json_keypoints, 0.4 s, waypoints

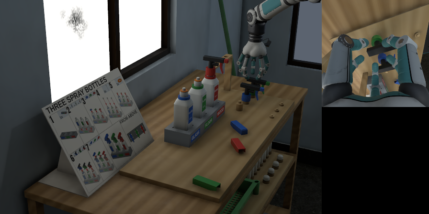R 594 -410 123, 0 0 -100, -32 95 0, 58, tips 0 -37 147, 35 -11 146, 22 30 146, -22 30 146, -36 -11 146. Base. Camera -51 1645 882, 43 -81 -40, -88 -47 1
{"arm": {"points": [593.9, -410.3, 242.8, 606.1, -446.7, 122.6, 581.6, -373.0, 122.9], "thumb": [0.0, -37.0, 146.6], "index": [34.8, -11.5, 146.4], "middle": [21.6, 29.5, 146.5], "ring": [-22.0, 29.6, 146.2], "little": [-35.5, -11.3, 146.1]}, "base": [0.0, 0.0, 0.000]}

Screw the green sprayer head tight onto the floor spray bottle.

{"arm": {"points": [594.4, -407.8, 226.5, 606.6, -444.8, 106.6, 582.1, -371.2, 106.5], "thumb": [0.0, -36.7, 146.7], "index": [34.0, -11.2, 146.5], "middle": [21.9, 30.1, 146.4], "ring": [-22.0, 29.4, 146.2], "little": [-36.0, -11.1, 146.0]}, "base": [-0.1, -0.1, 0.000]}
